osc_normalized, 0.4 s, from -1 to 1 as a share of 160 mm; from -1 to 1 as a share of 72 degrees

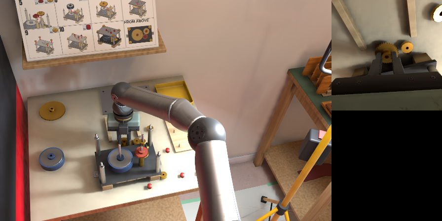R 666 135 29, -12 3 -99, -19 -98 0, 21. Base. Camera -130 247 1100, 63 -21 -74, -25 -97 6

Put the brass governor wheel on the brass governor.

[-0.078, -0.078, 0.453, -0.003, -0.012, -0.016, 1.00, 0.000, 0.000, 0.000]
